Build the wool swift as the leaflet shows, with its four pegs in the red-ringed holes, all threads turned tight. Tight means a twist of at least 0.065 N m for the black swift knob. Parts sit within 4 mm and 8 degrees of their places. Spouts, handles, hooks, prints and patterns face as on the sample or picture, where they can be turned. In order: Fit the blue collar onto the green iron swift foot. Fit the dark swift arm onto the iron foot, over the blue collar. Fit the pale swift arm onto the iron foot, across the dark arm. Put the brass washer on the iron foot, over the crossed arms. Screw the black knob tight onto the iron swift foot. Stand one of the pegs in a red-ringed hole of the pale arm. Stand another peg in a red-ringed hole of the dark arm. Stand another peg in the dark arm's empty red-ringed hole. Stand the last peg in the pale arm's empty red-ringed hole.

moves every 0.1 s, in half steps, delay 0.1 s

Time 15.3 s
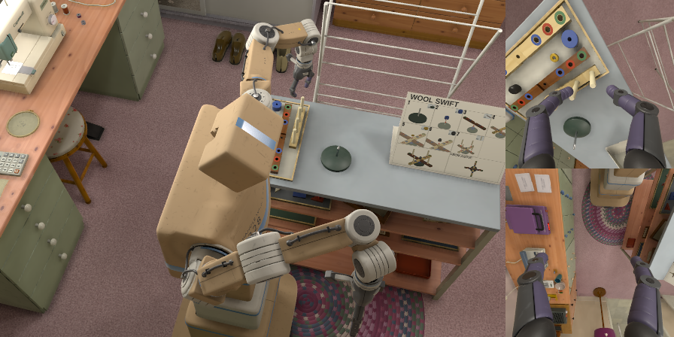C558 R562810353502600499523500597126t500426646i500574647e505754355 L542911604500600500569500572051t500534646i500466646e502820574

L412568526
L441576513500500500500
L466574505e508534498
L486560501e514536499
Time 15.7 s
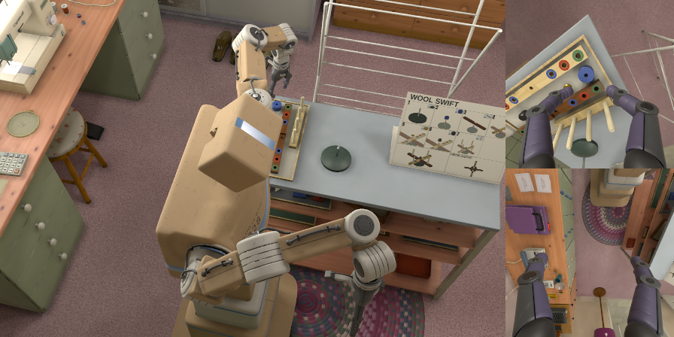C558 R562810353502600499523500597126t500426646i500574647e506754355 L526924609500600500569500573051t500534646i500466646e499824574

L494544501
L496526499
L498512498
hold
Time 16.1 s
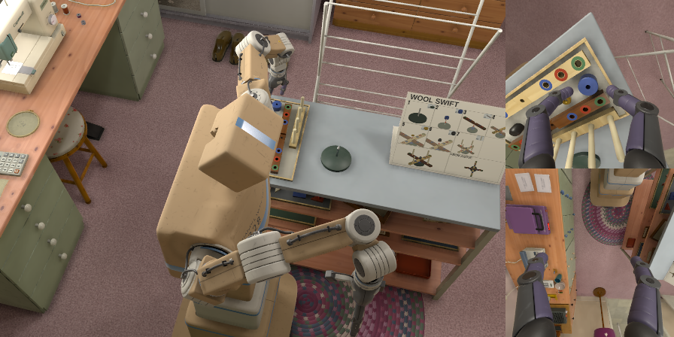C558 R563810353502600499523500597126t500426646i500574647e506754355 L525932609500600500569500573051t500534646i500466646e501828573

hold
hold
hold
L503510505504498499500e492540494
L505526493502498500500e489568486
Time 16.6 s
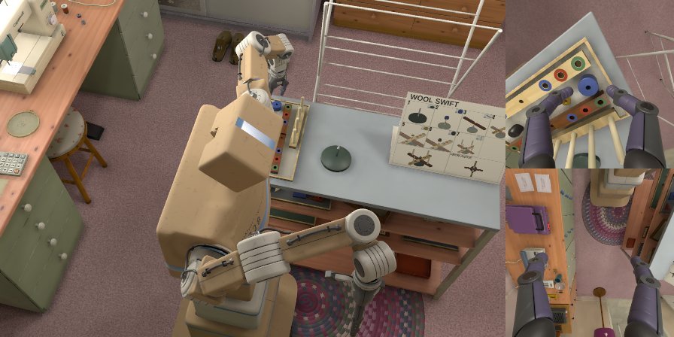C558 R563810353502600499523500597126t500426646i500574647e506754355 L526933610500600502568499573051t500534646i500466646e500831573

L501536479496500501500e500562484
L501536485e513548485
L501534494e517542486
L499524496e512528489
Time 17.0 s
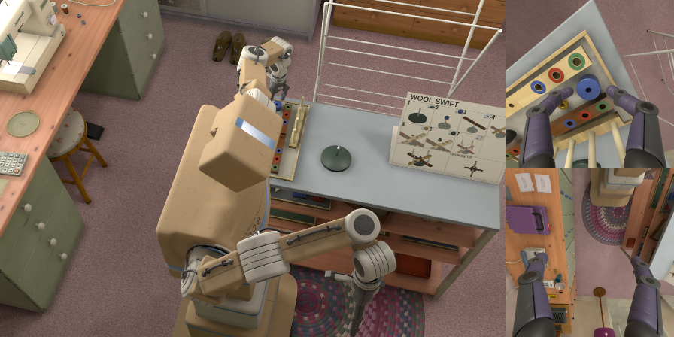C558 R562810353502600499523500597126t500426646i500574647e506754355 L526939608500600500568500573051t500534646i500466646e500841570

L497510497
hold
Lt500496500i500505500
Lt500495500
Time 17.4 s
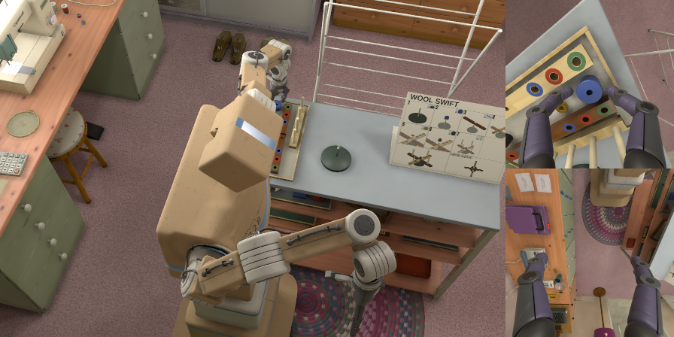C558 R562810353502600499523500597126t500426646i500574647e506754355 L526941607500600500568500573051t500534646i500466646e501845569

Li500505500
Lt500495500i500505500
Lt500495500i500505500
Li500505500
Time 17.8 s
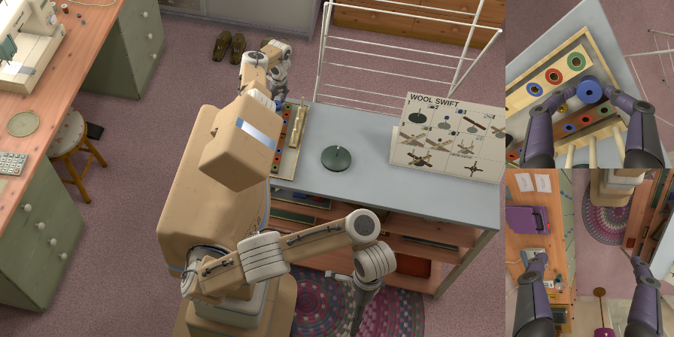C558 R562810353502600499523500597126t500426646i500574647e506754355 L526941607500600500568500573037t500527646i500473647e501845569

Lt500495500i500505500
Lt500496499i500507498
Lt500490497i500515495
Lt500485494i500523491
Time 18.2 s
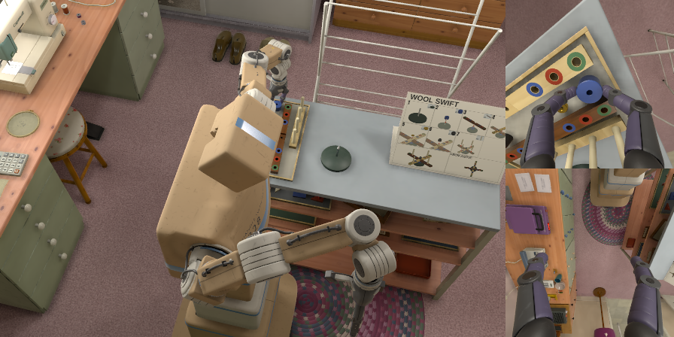C558 R562810353502600499523500597126t500426646i500574647e506754355 L526941607500600500568500573034t500525646i500475646e501845569

L500500500t500485495i500522492
L500484498t500485495i500523492
L500462498
L504434491
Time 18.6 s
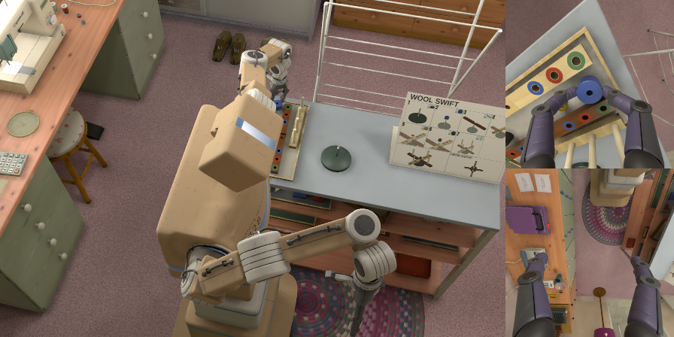C558 R563810353502600499523500597126t500426646i500574647e506754355 L527937607500600500568500573032t500524645i500476646e499843569

L513416483
L526410468500504500500e472450512
L539416452500510500500e487444513
L553432437500516500500e503442514
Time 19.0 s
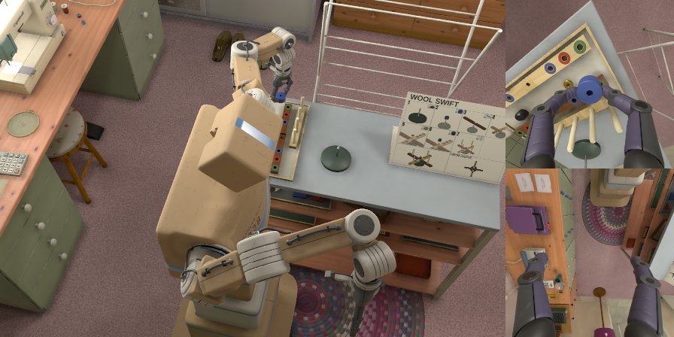C558 R562810353502600499523500597126t500426646i500574647e506754355 L531922603500600501570499572032t500524645i500476646e493836571

L561448427498520500500e523446513
L568464419498524500500e538450512
L569474417498526500500e547452508
L569486417498526500500e563458506
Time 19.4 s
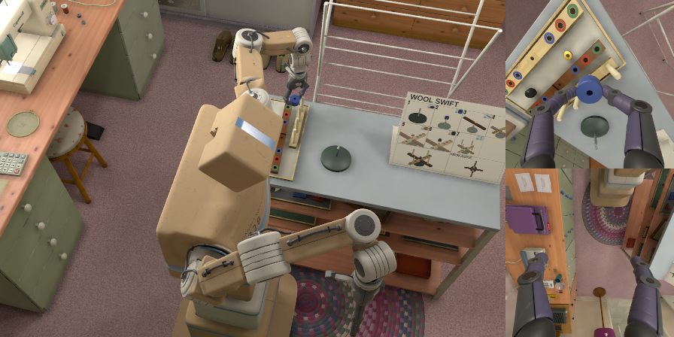C558 R563810353502600499523500597126t500426646i500574647e506754355 L544911588500600501580500560032t500524645i500476646e496825573

L571492414498526500500e572468502
L571498414498524498500e573486498
L573500414498526498500
L571500416500526498500
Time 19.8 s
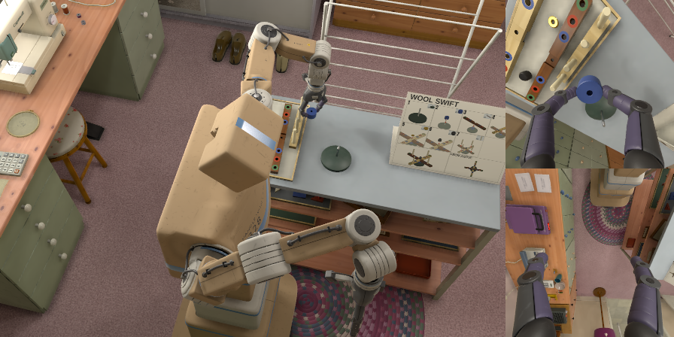C558 R563810353502600499523500597126t500426646i500574647e506754355 L562910568500600500591500542032t500524645i500476646e514819573

L571500416500526500500
L571502416500524500500
L569504417498524500500
L560516429498518498500
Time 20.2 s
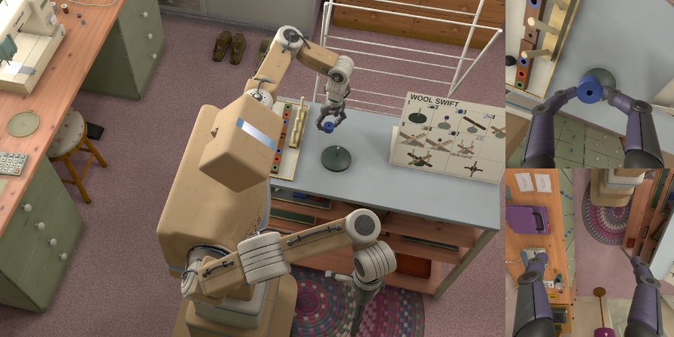C558 R563810353502600499523500597126t500426646i500574647e506754355 L575910553499600501596500528032t500524645i500476646e528819570

L547528444500510498500
L527536467
L509534486
L499522496
